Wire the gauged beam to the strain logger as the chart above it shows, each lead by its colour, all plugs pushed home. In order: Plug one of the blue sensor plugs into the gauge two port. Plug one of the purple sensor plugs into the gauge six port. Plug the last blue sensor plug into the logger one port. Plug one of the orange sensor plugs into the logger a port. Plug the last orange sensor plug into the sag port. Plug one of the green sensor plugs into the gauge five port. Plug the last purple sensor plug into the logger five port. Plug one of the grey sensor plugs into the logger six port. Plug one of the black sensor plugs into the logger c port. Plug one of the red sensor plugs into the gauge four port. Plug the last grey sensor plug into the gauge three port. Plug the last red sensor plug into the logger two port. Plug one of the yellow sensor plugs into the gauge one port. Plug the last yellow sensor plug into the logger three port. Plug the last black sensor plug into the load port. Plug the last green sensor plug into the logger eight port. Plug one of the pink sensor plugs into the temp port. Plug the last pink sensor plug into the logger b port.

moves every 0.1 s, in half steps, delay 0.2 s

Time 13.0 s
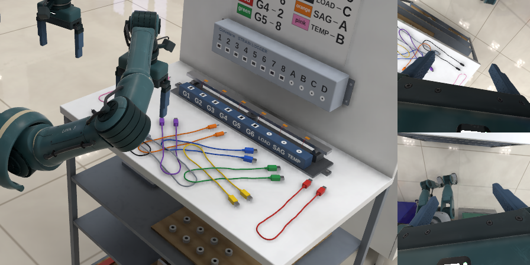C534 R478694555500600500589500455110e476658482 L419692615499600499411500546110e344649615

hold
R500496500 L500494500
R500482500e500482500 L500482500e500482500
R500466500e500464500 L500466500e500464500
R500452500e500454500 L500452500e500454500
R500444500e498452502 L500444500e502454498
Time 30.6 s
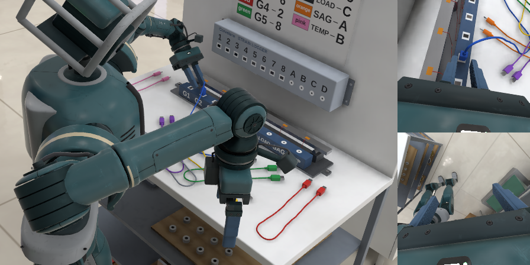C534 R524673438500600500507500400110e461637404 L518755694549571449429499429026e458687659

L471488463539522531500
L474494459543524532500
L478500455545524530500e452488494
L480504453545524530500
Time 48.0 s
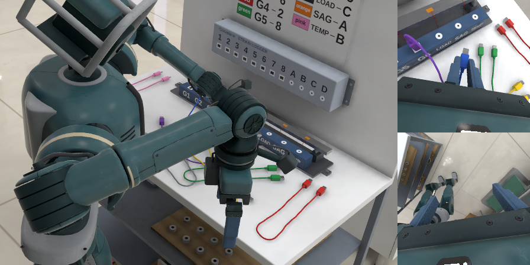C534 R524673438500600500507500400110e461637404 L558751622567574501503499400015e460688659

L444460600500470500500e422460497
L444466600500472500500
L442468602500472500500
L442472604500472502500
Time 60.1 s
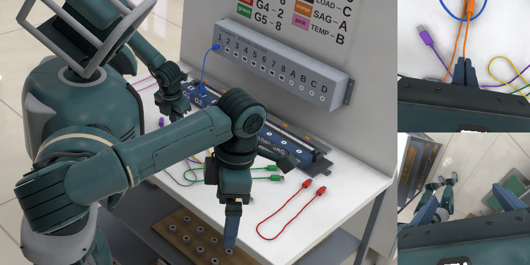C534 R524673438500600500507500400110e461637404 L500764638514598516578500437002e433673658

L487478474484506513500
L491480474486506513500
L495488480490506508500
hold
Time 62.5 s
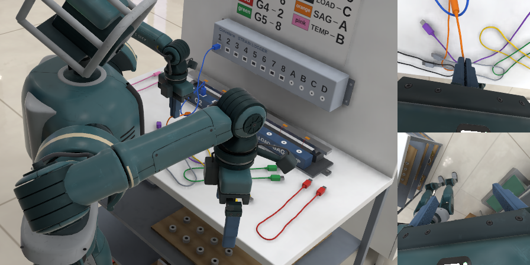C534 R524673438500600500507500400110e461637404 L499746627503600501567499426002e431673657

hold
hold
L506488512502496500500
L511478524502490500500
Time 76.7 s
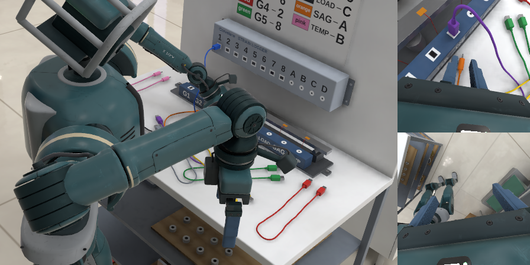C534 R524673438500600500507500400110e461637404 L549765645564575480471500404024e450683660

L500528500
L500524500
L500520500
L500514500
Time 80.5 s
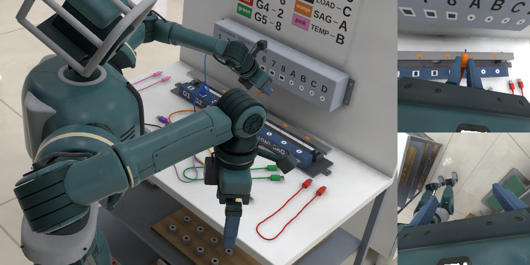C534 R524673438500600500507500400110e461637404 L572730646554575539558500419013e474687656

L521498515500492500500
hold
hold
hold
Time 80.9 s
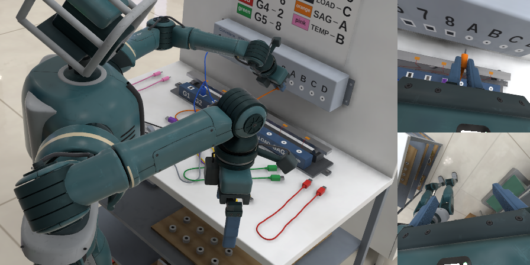C534 R524673438500600500507500400110e461637404 L581728650546575547571500430013e485689652

L510502508502502498500
L521502515504504498500
L519502515
L514500511500502498500
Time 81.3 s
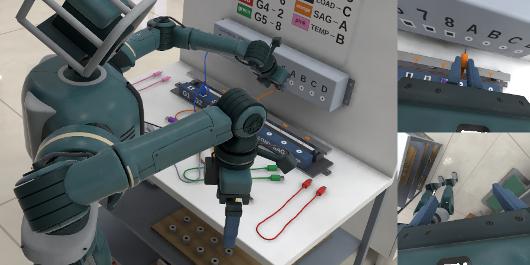C534 R524673438500600500507500400110e461637404 L582728650547574548571500430013e485689652

L510500510
L508500508
L506500506
L506500506
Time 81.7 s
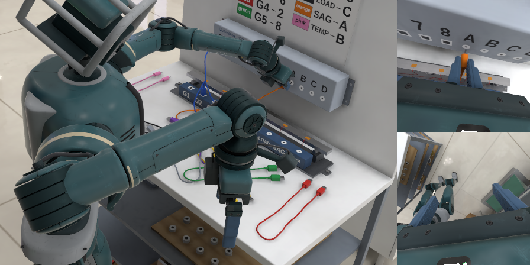C534 R524673438500600500507500400110e461637404 L585728653549573547570500428013e486690651

L504500506
hold
hold
L508500510
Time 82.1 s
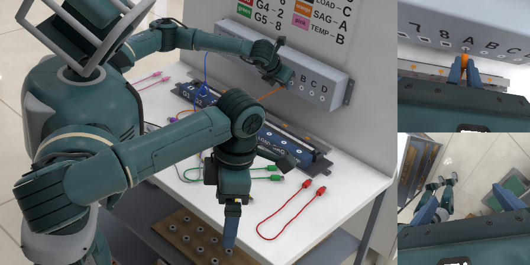C534 R524673438500600500507500400110e461637404 L586728654548574547570500428013e487690651

L511500514
L515500515
L517500519
L521500523
L523500527
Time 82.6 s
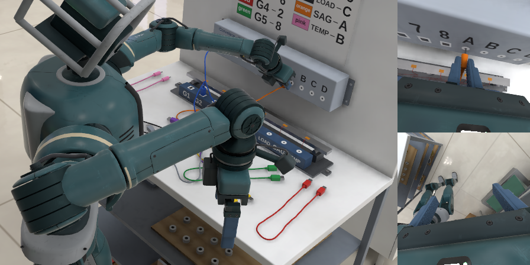C534 R524673438500600500507500400110e461637404 L586728654548575547570500428013e487690650

L527502531
L529502533
hold
hold
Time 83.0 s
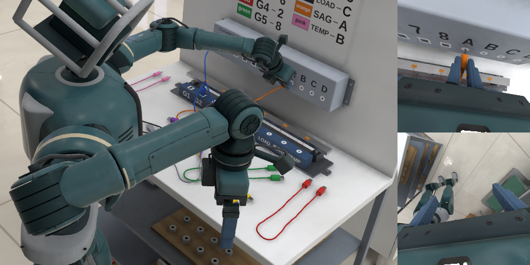C534 R523673437500600500507500400110e461637404 L586728654547576546570500428013e488690650

hold
L517510519508500492500
L519510521512500490500
L519510521508500490500
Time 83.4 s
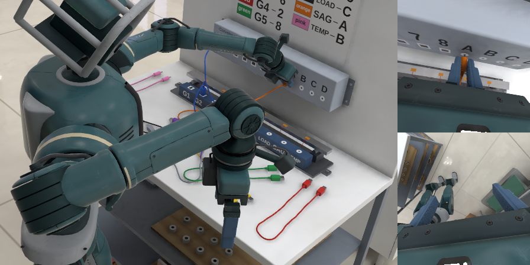C534 R524673438500600500507500400110e461637404 L588727656548574547570500429013e489690650

hold
hold
L519510519508500492500
L519510521514500487500
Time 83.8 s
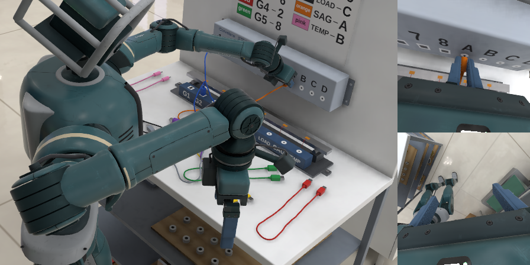C534 R524673438500600500507500400110e461637404 L588728656551570550570500429013e488691650

L519510521512502490500
hold
L510506512500500498500
hold
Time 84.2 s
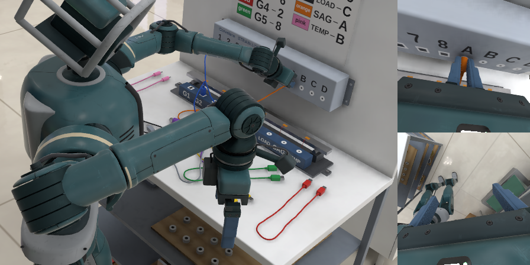C534 R524673438500600500507500400110e461637404 L589728657555564554570500429013e487691650

hold
L504504506502500498512
L500500502
L500500500
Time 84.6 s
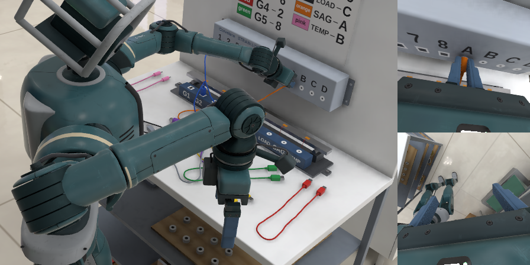C534 R524673438500600500507500400110e461637404 L589728657555564554570500429013e487691650

L498500500500500500500
hold
hold
hold
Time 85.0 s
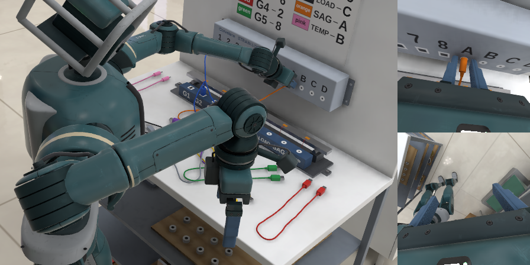C534 R524673438500600500507500400110e461637404 L589728658555563555570500429025e486691651

hold
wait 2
L490488488
L475474477e488484508
L461458467500502500500
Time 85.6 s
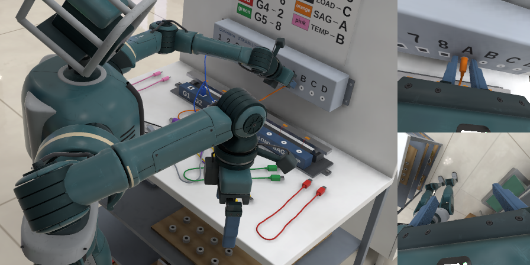C534 R524673438500600500507500400110e461637404 L589728657555563554570500429025e486691651

L447452462500504500500
L423470463498508502500
L405496465498514504500
L395516470498520504500
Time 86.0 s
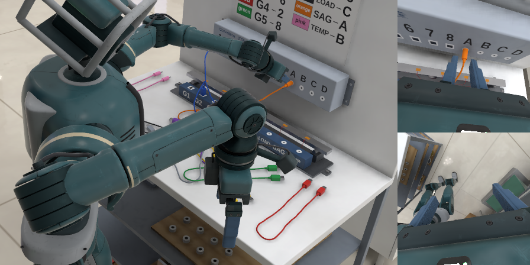C534 R524673438500600500507500400110e461637404 L579720650557563553568500427025e481688654

L393522472498524504500
L393526474496526504500
L393528476496526506500
L393530482498528508500
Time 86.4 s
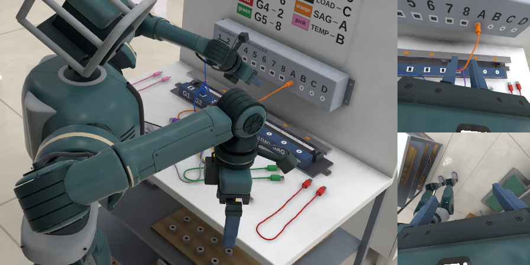C534 R524673438500600500507500400110e461637404 L557722644562565543557500418025e461684659

L394532492498530508500e365454479
L394534504498532508500
L397534516496532508500
L401536530496532508500
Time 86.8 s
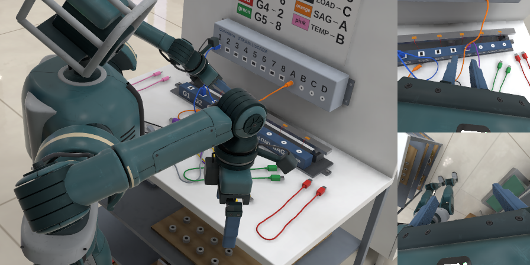C534 R524673438500600500507500400110e461637404 L535728642567569529539501408025e435675658

L409534541498530506500
L434528542498524506500
L455524540498518504500
L465522537500516504500
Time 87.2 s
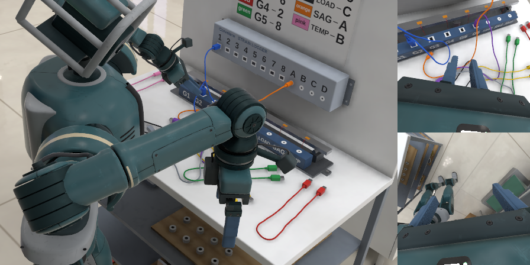C534 R524673438500600500507500400110e461637404 L514735649568572513519500402025e412660646

L469522541500516504509
L476528547500516502500
L482534553500516502500
L486540559498516504500
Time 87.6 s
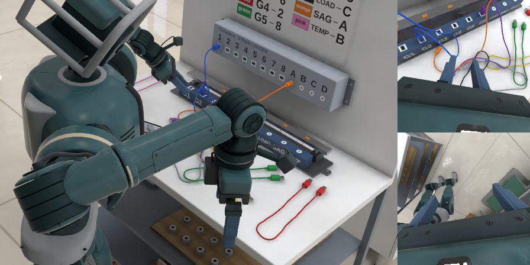C534 R524673438500600500507500400110e461637404 L507740658567574505507500400034e421643643

L503550570498518504500
L519560575500518504500
L528568565500516504500
L532566547500510504500
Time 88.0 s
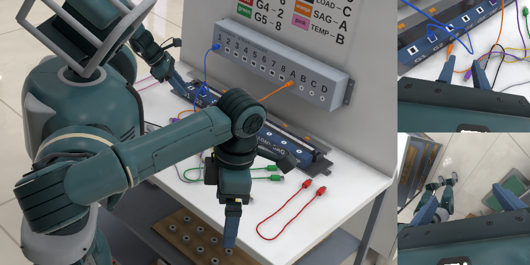C534 R524673438500600500507500400110e461637404 L506749671566575496494500400034e440640647

L531556523502504502500
L524540507
L512520500
L504504500500500500500
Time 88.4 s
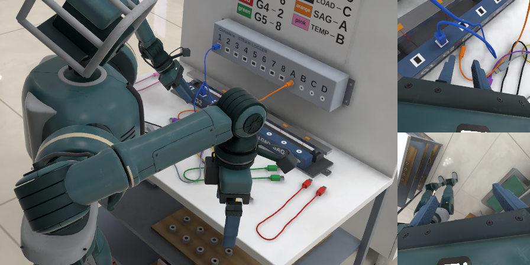C534 R524673438500600500507500400110e461637404 L512762680564576492487500401034e450654655

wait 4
L500500498
hold
hold
L500500500500512500481
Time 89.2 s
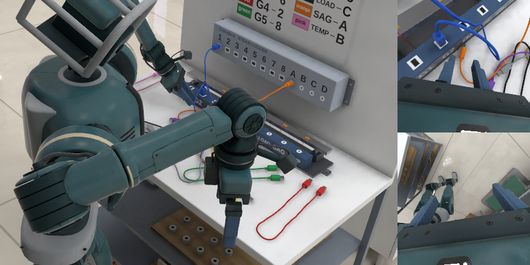C534 R524673438500600500507500400110e461637404 L513764679564576492488500401034e450656656

L500502502500520500500
L500516502500516500500
L500528500
L500530500
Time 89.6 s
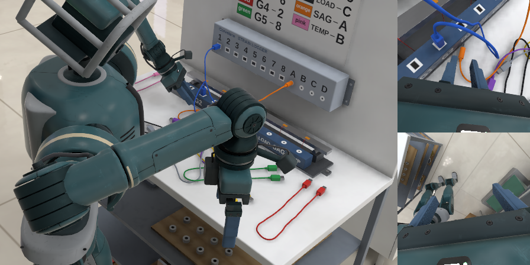C534 R524673438500600500507500400110e461637404 L513764680563576487480500402022e451657656

L500524500
L500520500
L500516500
L500514502
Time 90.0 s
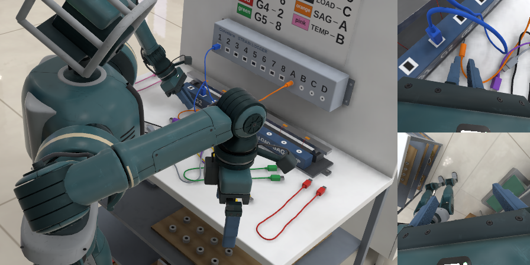C534 R524673438500600500507500400110e461637404 L512769680563576485477500403015e452662658

L500510502
L500506500
hold
hold
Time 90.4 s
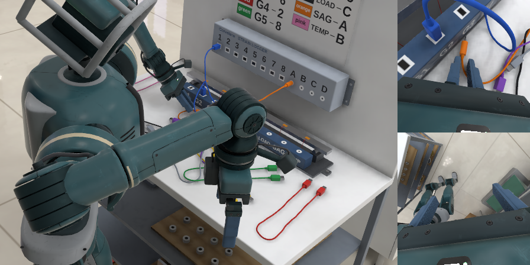C534 R524673438500600500507500400110e461637404 L512772680563576485478500403015e451665658

hold
L500502500
L500502500500500500485
L500502500
hold
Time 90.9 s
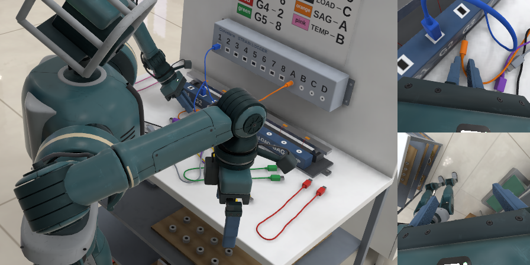C534 R524673438500600500507500400110e461637404 L512773680563576485478500403013e451666659

hold
L496500500
L484498499500494500500
L472496499500490500500
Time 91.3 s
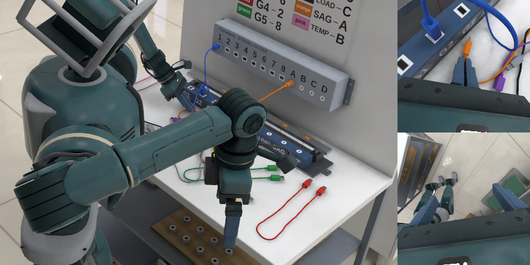C534 R524673438500600500507500400110e461637404 L512773680563576486478500403002e451666659

L466496499500488500500
L464498497500488500500
L464500497500488500500
L466500499500488500500
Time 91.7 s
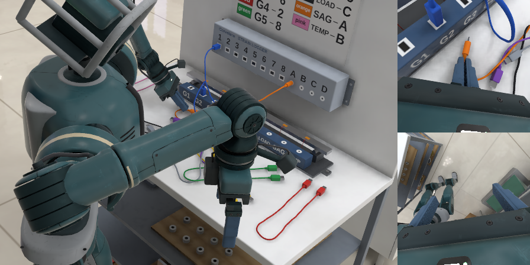C534 R524673438500600500507500400110e461637404 L507772679564576490485500401002e450663658

L478502499
L492504498500498500513
hold
hold
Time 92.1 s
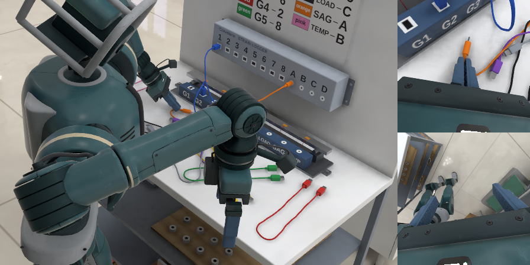C534 R524673438500600500507500400110e461637404 L501772679564576494491500400002e448661657

hold
L500498500500500500505
L500486500
L502474500500500500530
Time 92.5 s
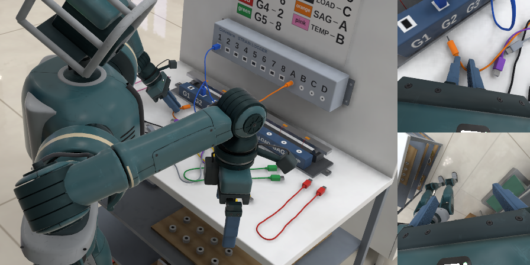C534 R524673438500600500507500400110e461637404 L501773679564576494491500400019e448661657

L510472502
L520476501e498486496
L526478503
L524482503
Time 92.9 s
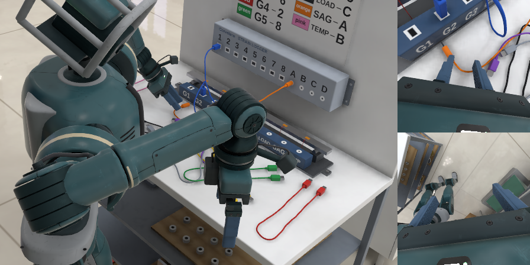C534 R524673438500600500507500400110e461637404 L502768679564576494491500400043e448657656

L514490501
L506496500
hold
hold
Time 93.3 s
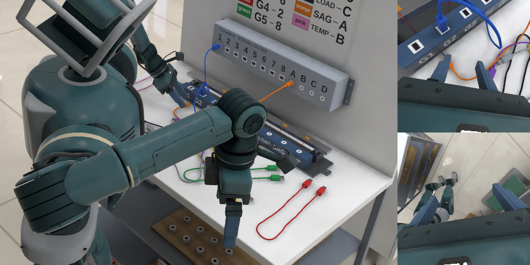C534 R524673438500600500507500400110e461637404 L506765680564576494491500400050e448655656

L500498506500484500500
L498496512500466500500
L499496514500460500500
L497498514500460500500
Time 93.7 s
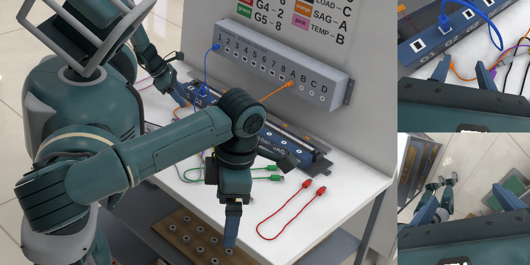C534 R524673438500600500507500400110e461637404 L507765680565576499499500400050e448655656

L496498512500466500500
L496500508498472500500e470510499
L498500506498476500500e500500500
L500500506500474500500
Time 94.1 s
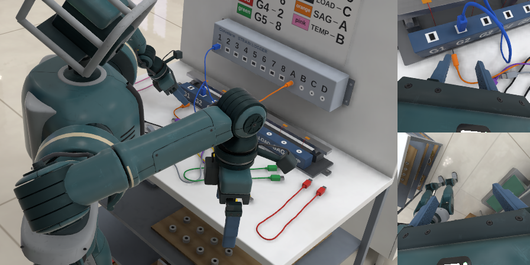C534 R524673438500600500507500400110e461637404 L506764683562576516525500403050e439656655

L500498508500468500500
L496498512500464500500
L496498512500460500500
L496500510500468500500
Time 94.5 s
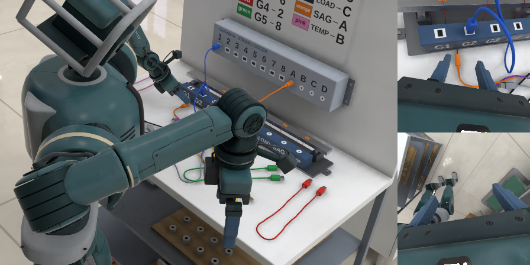C534 R524673438500600500507500400110e461637404 L506764684557577529545500411050e443654655

hold
L500500502500496500500
hold
hold
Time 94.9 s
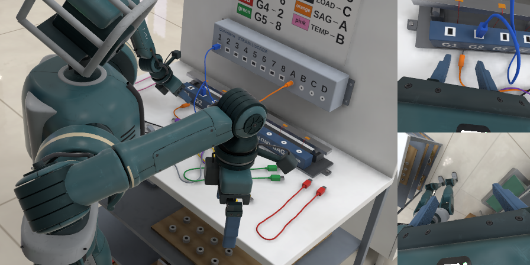C534 R524673438500600500507500400110e461637404 L505764686551577539560500420050e452651654

hold
L504512506498498500474
L508522510
L506528508500498500500
L504526504
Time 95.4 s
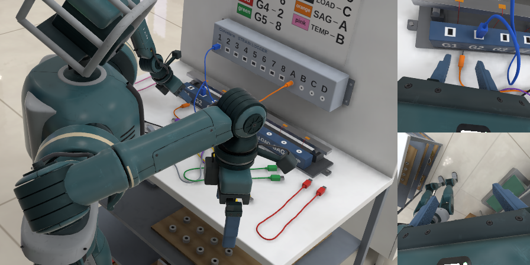C534 R524673438500600500507500400110e461637404 L505764687551577539561500421048e452651654

L500524500
L502518500
L500514500
L500510500
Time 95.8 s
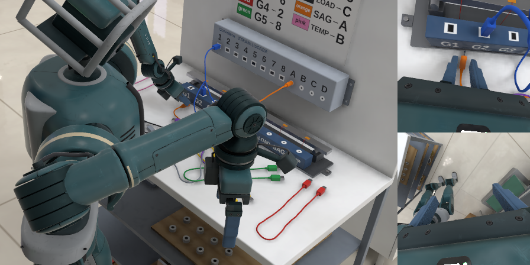C534 R524673438500600500507500400110e461637404 L506770688550577539562500421024e453657656

hold
L500502500
hold
hold
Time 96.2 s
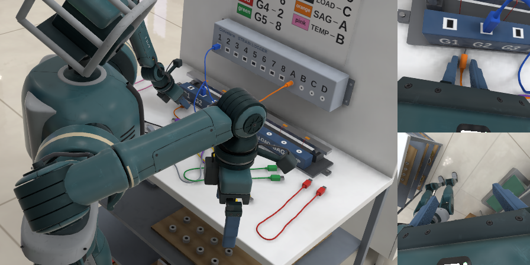C534 R524673438500600500507500400110e461637404 L506772688550577539562500421024e453659657

L500502500
L500504500
L500504500
hold
hold
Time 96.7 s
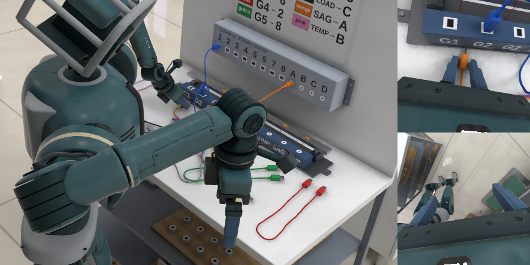C534 R524673438500600500507500400110e461637404 L506773688550577539562500421024e453660657

L500502500
L500506500
hold
hold
hold
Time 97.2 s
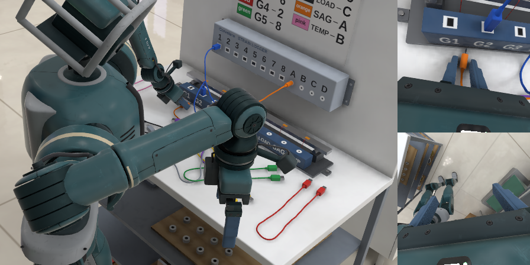C534 R524673438500600500507500400110e461637404 L506773688551577540562500421024e453660657

L500502500
L500500500498500500476
hold
hold
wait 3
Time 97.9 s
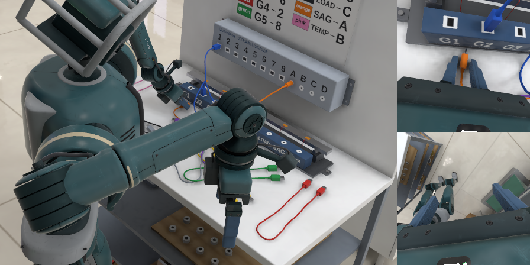C534 R524673438500600500507500400110e461637404 L506773688551577539562500421024e453660657

hold
hold
L500496498
L498480498
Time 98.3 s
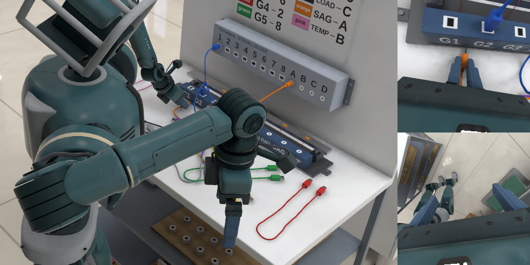C534 R524673438500600500507500400110e461637404 L506773688551577539562500421013e453660657

L498460500500502500500
L500446498498514504500
L502442494494526510500
L500450492493536514500
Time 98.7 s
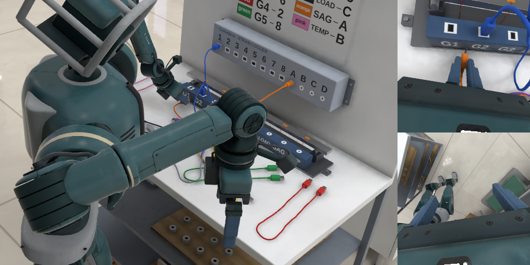C534 R524673438500600500507500400110e461637404 L506768687551577538560499420013e452656656

L498462490493538516500
L496470488495542518500
L497472484495548522500
L501472480495552524500
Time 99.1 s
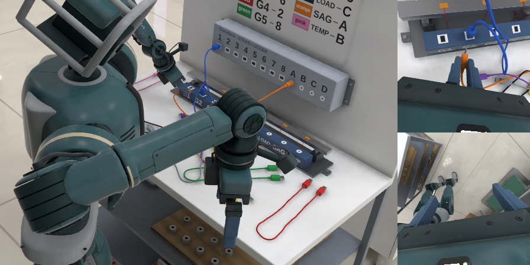C534 R524673438500600500507500400110e461637404 L506758685550584520538500407013e442649653

L503472478497554524500
L503474476499556526500
L501476476503556526500
L501478478505556526500
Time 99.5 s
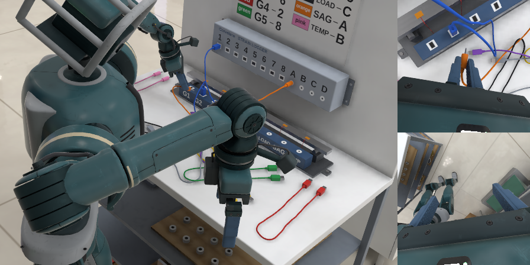C534 R524673438500600500507500400110e461637404 L507752681539592500500500400013e433654653

L501478480507554524500
L503480480509554524500
L503480480513554524500
L505482478515554521500
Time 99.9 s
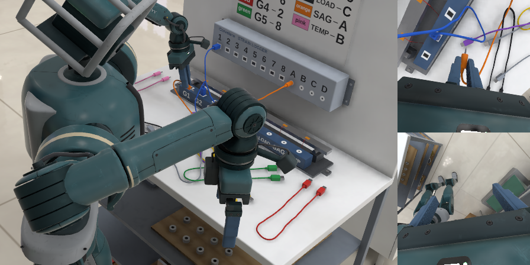C534 R524673438500600500507500400110e461637404 L507747676520598492460500409013e435655654

L507482478517554519500
L509484478519556517500
L509484480521554515500
L511486480521554513500e514514505
